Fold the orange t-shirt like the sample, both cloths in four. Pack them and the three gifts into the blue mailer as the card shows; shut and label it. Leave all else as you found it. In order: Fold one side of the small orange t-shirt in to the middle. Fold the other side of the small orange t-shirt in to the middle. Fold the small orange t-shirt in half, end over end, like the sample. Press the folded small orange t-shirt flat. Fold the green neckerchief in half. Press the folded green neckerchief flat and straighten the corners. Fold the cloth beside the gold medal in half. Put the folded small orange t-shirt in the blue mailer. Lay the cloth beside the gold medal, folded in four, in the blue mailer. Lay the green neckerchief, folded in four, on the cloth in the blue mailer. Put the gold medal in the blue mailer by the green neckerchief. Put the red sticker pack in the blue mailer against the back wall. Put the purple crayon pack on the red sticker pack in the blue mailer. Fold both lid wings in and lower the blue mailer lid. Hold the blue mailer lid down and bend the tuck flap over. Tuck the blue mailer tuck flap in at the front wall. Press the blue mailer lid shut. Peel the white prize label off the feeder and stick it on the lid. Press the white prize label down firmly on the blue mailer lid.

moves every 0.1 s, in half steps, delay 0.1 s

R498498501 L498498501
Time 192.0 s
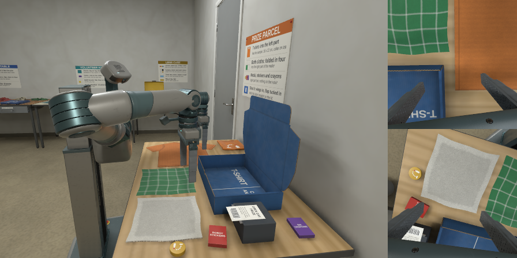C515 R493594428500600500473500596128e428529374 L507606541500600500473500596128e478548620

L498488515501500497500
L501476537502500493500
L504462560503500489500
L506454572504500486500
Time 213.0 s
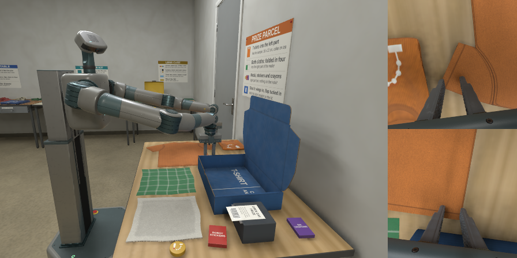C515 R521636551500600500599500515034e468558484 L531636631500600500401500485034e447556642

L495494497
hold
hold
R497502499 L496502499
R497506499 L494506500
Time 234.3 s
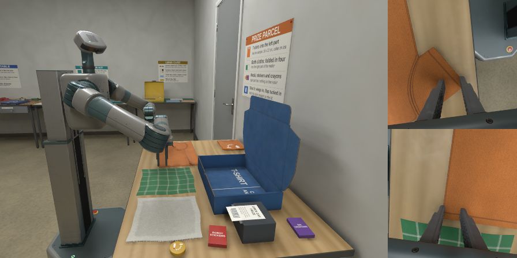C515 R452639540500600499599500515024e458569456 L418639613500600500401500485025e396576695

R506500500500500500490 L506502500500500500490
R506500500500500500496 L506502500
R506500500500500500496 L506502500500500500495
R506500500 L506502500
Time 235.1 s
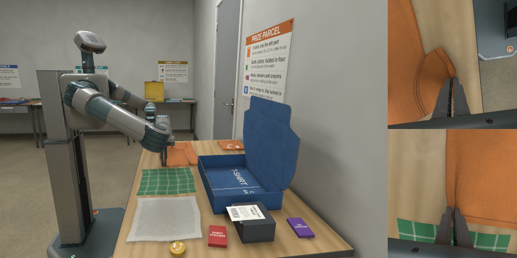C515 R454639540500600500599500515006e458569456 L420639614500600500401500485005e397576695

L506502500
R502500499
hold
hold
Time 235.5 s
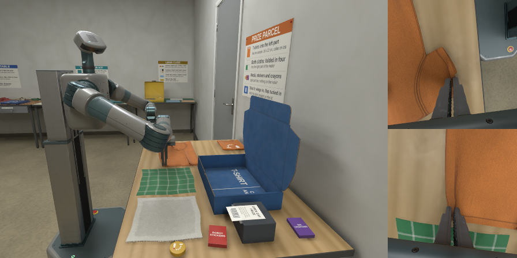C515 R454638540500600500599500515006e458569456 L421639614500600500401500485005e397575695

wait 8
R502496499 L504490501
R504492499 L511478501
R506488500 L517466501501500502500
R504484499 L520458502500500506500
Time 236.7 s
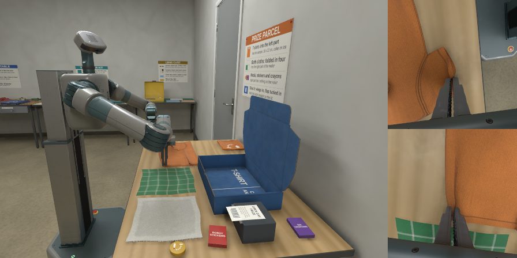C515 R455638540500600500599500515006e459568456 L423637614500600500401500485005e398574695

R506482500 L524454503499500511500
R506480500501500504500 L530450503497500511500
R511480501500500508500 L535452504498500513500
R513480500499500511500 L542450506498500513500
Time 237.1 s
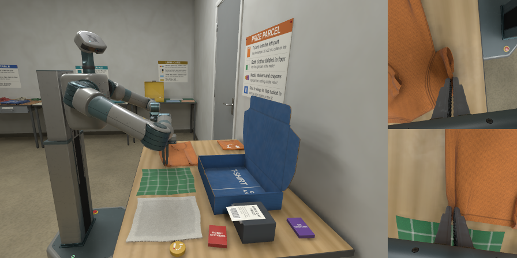C515 R456635540499600500599501515005e459566456 L427629615494600499401494485005e403569694

R513480502498500513500 L548452506498500513500
R515482502497500516500 L555454508498500513500
R515482502497500518500 L559458509498500515500
R518484503497500518500 L564462509498500515500e543460482
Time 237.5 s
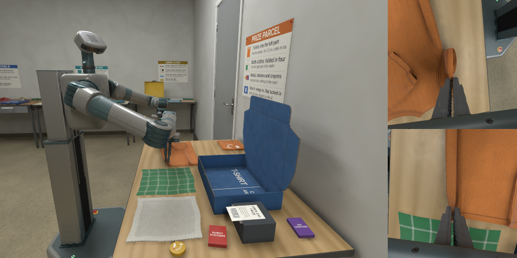C515 R459632541490600498598510515005e461564457 L436621616486599498402486485005e408564692

R520486502497500518500 L568468508498500515500e547450481
R521488502497500518500 L572474509498500515500e547454477
R521490502497500518500 L572484509498500515500e547464471
R520492502499500517500 L573492511498500515500e544466472
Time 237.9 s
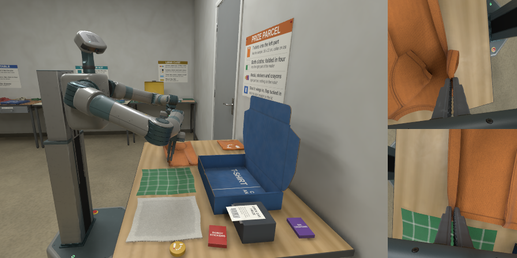C515 R462630541480598497597521515005e462563460 L448616618476597497404476486005e416557689

R520496502499500517500 L572502509498500513500e546474465
R520500502498500515500 L570508510498500513500
R518502503497500516500 L566516509498500513500
R516504503497500516500 L559522509498500513500e543496455
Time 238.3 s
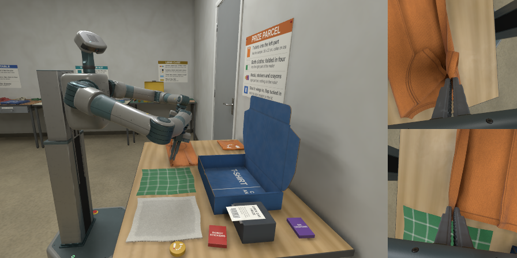C515 R467630542469595495594532514005e463563464 L461617620466594495407466486005e423554683

R515506502498500515500 L553528509498500513500e543490455
R513508500498500515500 L549532508500500513500e540492454
R511510501498500513500 L544534505499500511500
R509510501498500513500 L537536505499500511500
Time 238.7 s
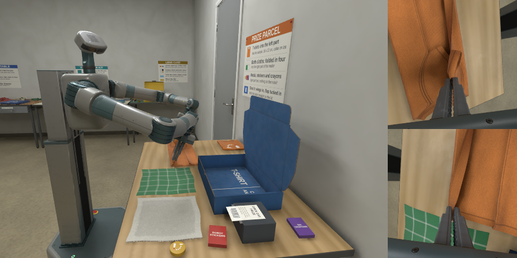C515 R469631542460591494590541514005e464564468 L470623621458591494410458487005e430553675

R506510500498500513500 L531536505499500509500
R506510500497500511500 L524536503499500509500
R504510501497500511500 L520534502500500508500
R504510501499500509500 L515530502500500508500
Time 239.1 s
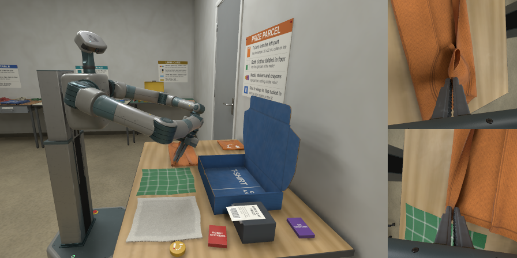C515 R471633543453588493587547513005e464565472 L475629622453588493413452487005e434556669

L509520501
hold
hold
R497498499500500500500
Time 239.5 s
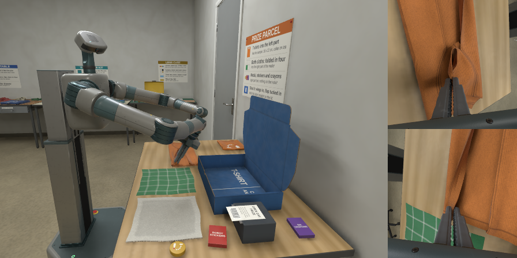C515 R471634543451587493586550513005e464566473 L477632622450587493414450487005e435557666

hold
hold
hold
R497498499500500500506 L497498499500500500506
hold
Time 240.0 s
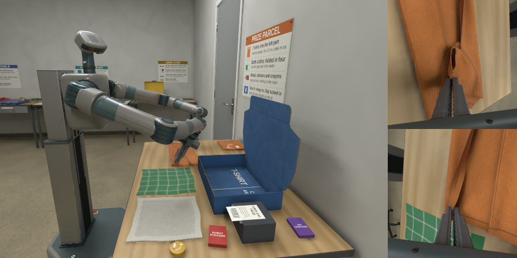C515 R471634543451587493586550513011e464566473 L477632622451587493414450487009e435557666

R497498499500500500511 L497498499500500500514
hold
R500498500500500500510 L497498499500500500508
R513490502499500498500 L511490501499500498500
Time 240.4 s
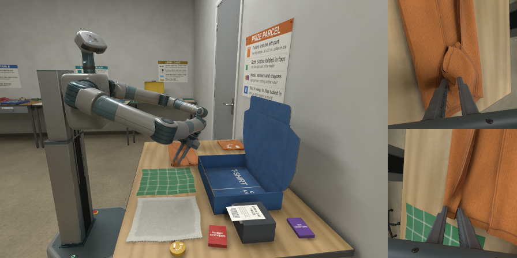C515 R471634543451587493586550513032e464566473 L477632622451587493414450487031e435558666

R535476506501500496500 L533478504501500496504
R544464507503496491500 L550466505501496491500
R537460503506490486500 L554462504504492486500
R521460500509484481500 L550460499509484482500
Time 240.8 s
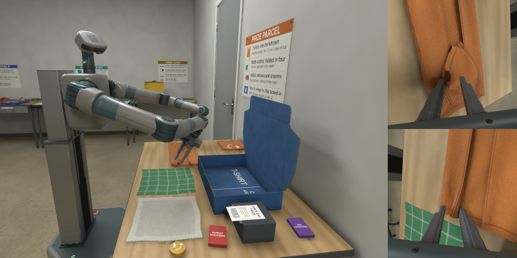C515 R477631543453588493587547514032e466562475 L482629623453588493413453486035e438554663

R510458497511478476503 L546460494511480480500
R503458497513476475500 L543460489512476477500
R503460495513474473500 L541462485513474475500
R501464497511474476500 L536466480514474477500
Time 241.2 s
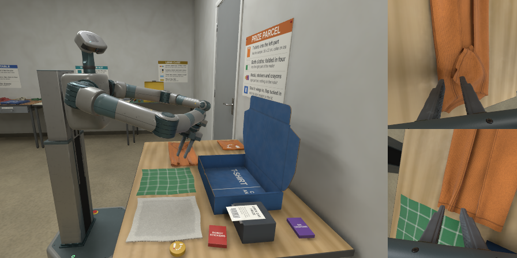C515 R479624543467594494590534528035e466557469 L491622622465593493411464473035e438549664

R499468498511476476500 L533470477512474477500
R497472497510478478500 L526476477511476480500
R495478497511480480500 L522480476509480481500
R493484498508484485500 L513484481506484486500
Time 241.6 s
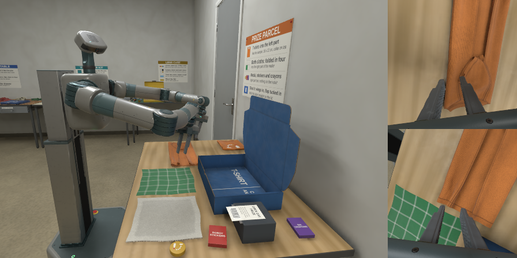C515 R479618543483598497588517544035e466554464 L497617618479598496413480456035e438546665

hold
R496496499501496497500 L501496496
R498498501
hold
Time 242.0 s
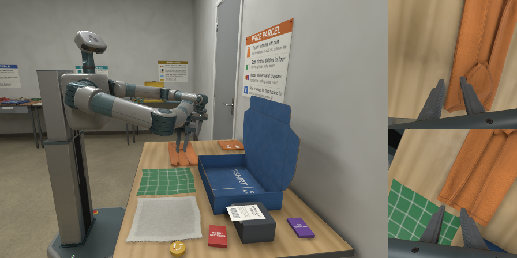C515 R479617543487599498587513548035e465554462 L498616616483598497414483452035e438545665

hold
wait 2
L496498499502500499500
hold
hold
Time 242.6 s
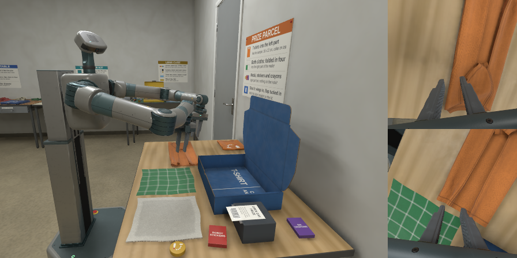C515 R479617543486599498587513548035e465554462 L498617616483598497414483452035e438545665

hold
R491498499501490497500 L503498482502492499500
R485500498501480497500 L508498464501482497500
R480500496503472495500 L512498446503472497500
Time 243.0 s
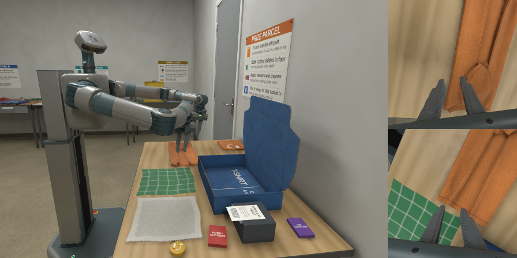C515 R478618543487599498585512552035e465554462 L498617614483599497416484449035e439545664

R480500496503470495500 L513500440503468497500
R478500496502466493500 L513500435505466496500
R478500496502464493503 L512500431505464496503
R476502497502462493500 L513500427505462494500
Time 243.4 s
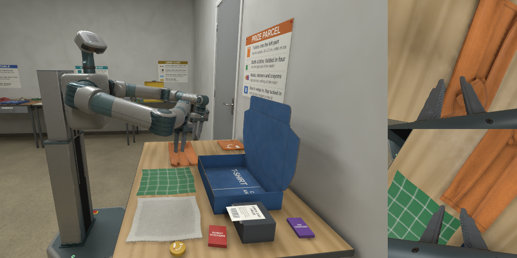C515 R475618542491600497575509565035e465553461 L501617605485599497425487435035e443546657

R478504496502460493500 L512502425505460494500
R479504498502460493500 L512502423505460494500
R481504500502458493500 L508504420505458496500
R482506502504458492500 L508504418505458496500
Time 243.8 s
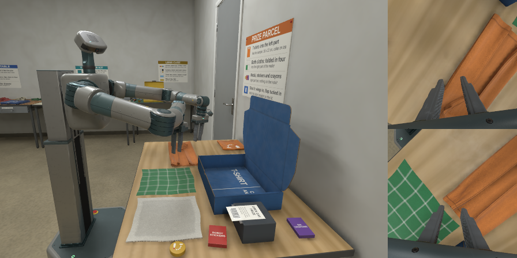C515 R471619542496600497558505581038e464553460 L503617592488599497442491419038e446547648

R486508502504456492500 L506504419506456494500
R486510502504456492500 L506504419506458494500
R489510504502456493503 L506506419505458494503
R491510505502458493500 L504508419505458494500
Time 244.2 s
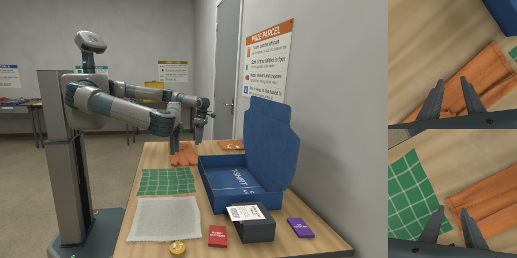C515 R469620542501600498536501593038e464554458 L505618578492600498464495407038e450547638

R494510506502460493500 L503510422505458494500
R495514506503460495500 L499514423505460496500
R495518506501462496500 L496518426503462497500
R497526505499464498500 L490530428502464499500
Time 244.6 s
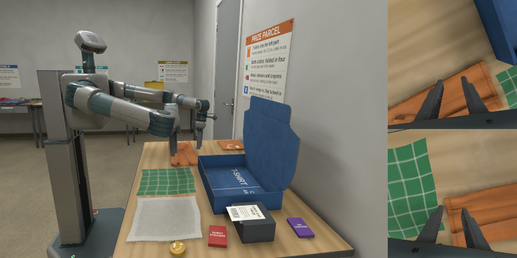C515 R468623543505600500509499600041e464555458 L505621563494600499491499400041e452549627

R495534506499466498500 L485542431502466499500
R497538505498468501500 L482552434502468499500
R497538505498470501500 L480552441502472499500
R499534504500480500500 L485544459500480500500
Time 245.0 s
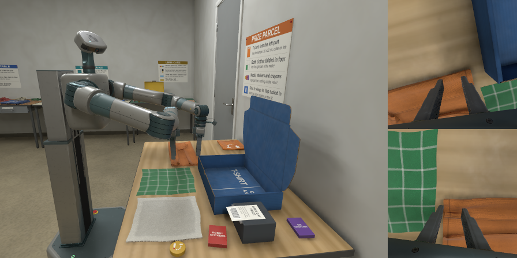C515 R468629543505600501490500599041e463557459 L503629551494600500510500401041e452554617

R497532503e498508501 L490536480
R499528503e498508501 L496528495499496498500
R499526503e497512505 L496526501
R498526501499500498497 L497526503
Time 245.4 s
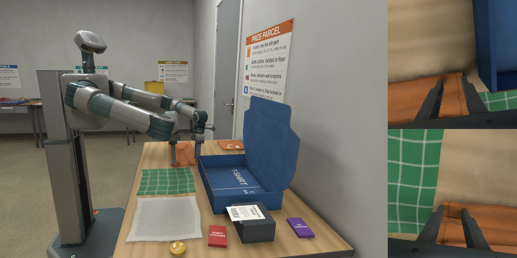C515 R468634544505600501485500599041e463559459 L502635549494600499515500401041e451557614

R498524501 L499524503500500500497
R498516501 L498516501500500500509
R497508503500500500500 L498508501
hold
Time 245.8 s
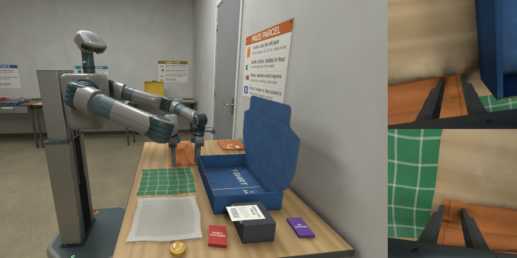C515 R468638544506600501485500599038e462561459 L502638549495600499515500401037e451559613

hold
R498504501500500500503
hold
hold
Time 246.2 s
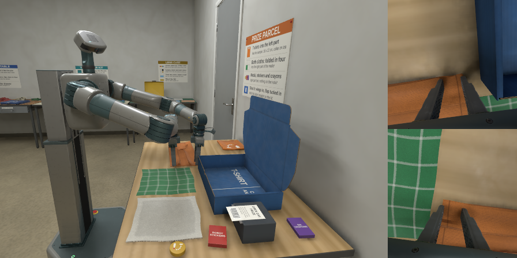C515 R468638544506600501485500599040e462561459 L502638549495600499515500401039e451559613

hold
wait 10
R497502503500500500492 L497504505500500500494
R497502505500500500490 L496504508500500500490
R498502507500500500494 L497504509
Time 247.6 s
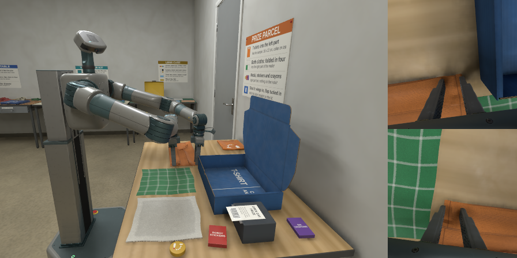C515 R468638544506600501485500599031e462561459 L502638549495600499515500401029e451559614

R498502507500500500490 L497504509500500500490
R496504508 L497504509
R496504508500500500494 L497504509500500500496
L497504509
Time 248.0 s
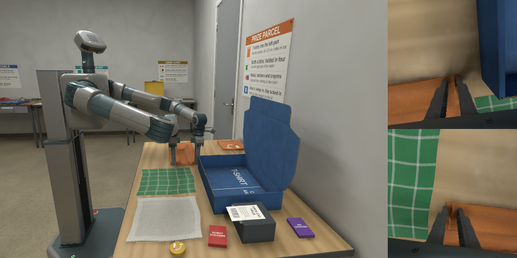C515 R468638545506600501485500599016e463561460 L502638550495600499515500401017e451559615

R497504505501500502493 L497504509500500500493
R498504507 L497504509
R498504507500500500496 L496504508500500500497
R496504508 L497504509
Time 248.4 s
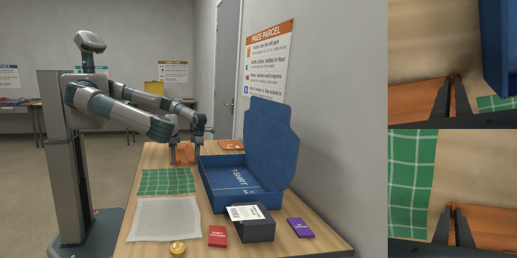C515 R468638546505600501485500599007e463561461 L502638550495600499515500401006e450559616

L497504509
R497504505
hold
R497504503501500502496
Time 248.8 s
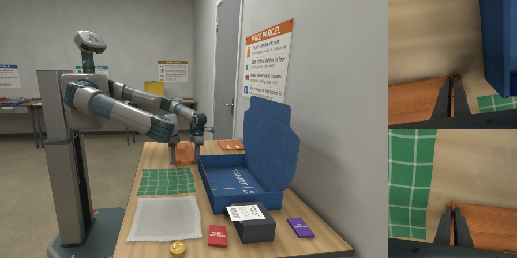C515 R468638546506600501485500599005e463561462 L502638551495600499515499401006e450559617

R497504503
L498504507
R497504503
hold
hold
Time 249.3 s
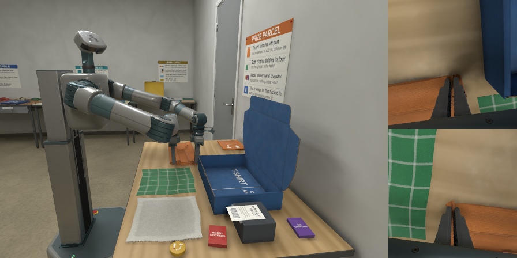C515 R468638546505600501485500599005e463561462 L502638551495600499515499401006e450559617

R497504503
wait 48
R496490508 L497490511
R495476512 L497476516
R495460518 L496462520
R494452521 L494450521
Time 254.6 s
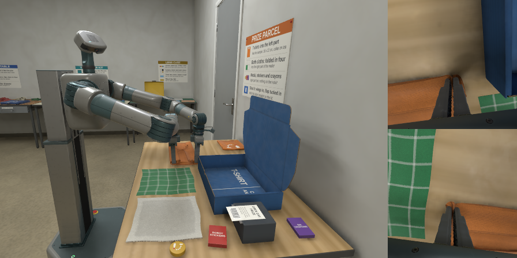C515 R468636548505600501485499599005e464560463 L501636553495600499515500401005e451558619

R493446523 L493446523500500500495
R491446526 L492444528
R491444532 L491444532
R492442536 L492442536
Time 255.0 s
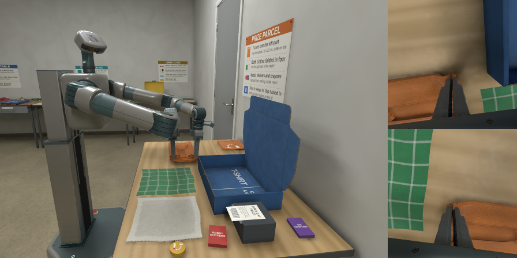C515 R467627551505600501485500599005e466555467 L501627556495600499515500401004e451553625

R490442541497500499500 L490442541
R490442543 L491440545499502503500
R488442550 L488442550
R488442554499500498500 L490444555
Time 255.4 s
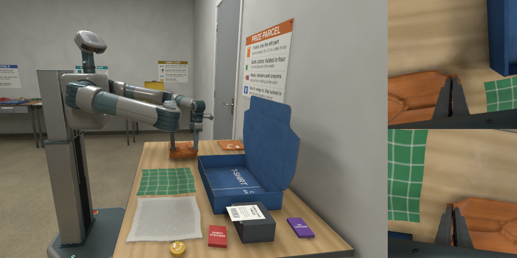C515 R465616559506600500485501599005e469550475 L499617564495600499515499401004e451548633

R487444559 L489444558499500503500
R486446563499500498500 L486446563
R485450567499500498500 L485450567
R485456572499500498500 L485454572499500503500
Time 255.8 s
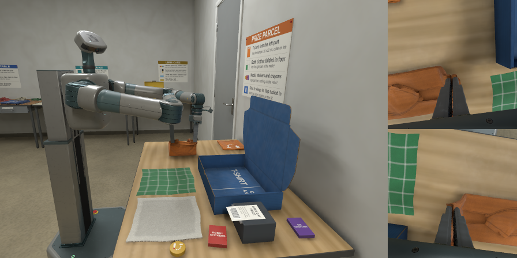C515 R463607570506600500485501599005e471544486 L498608575494600498515499401004e449543643

R485460574499500496500 L486460576
R484466576 L484466576499500503500
R483472579501500496500 L485472578499500503500
R481478581 L483478581
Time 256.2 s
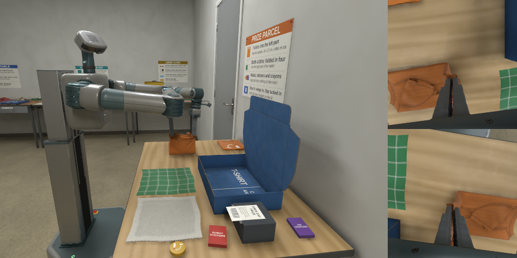C515 R461602581508600499485502599005e471540500 L496602586493600497515498401004e445540654

R481486581 L484486583499500503500
R481494581499500498500 L484494583499500503500
R483502579 L483502581
R483506574501500496500 L485506574499500503500
